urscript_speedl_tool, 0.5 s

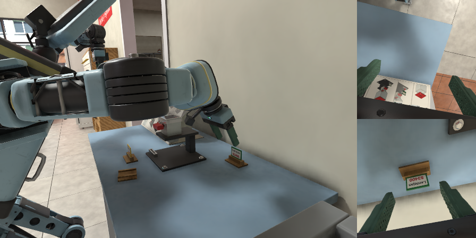R 153 236 658, 41 89 22, -47 0 88, 72. L -386 23 1043, 0 100 0, -45 0 89, 110. Base. Camera 338, -1 24 97, 100 4 0

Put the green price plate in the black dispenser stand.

speedl(in_tool([-0.033, -0.001, 0.048, 0.00, 0.00, 0.00]), a=5) # right
rq_move(87) # right
speedl(in_tool([0.000, 0.000, 0.000, 0.00, 0.00, 0.00]), a=5) # left
rq_move(0) # left
set_base([0.000, 0.000, 0.000])
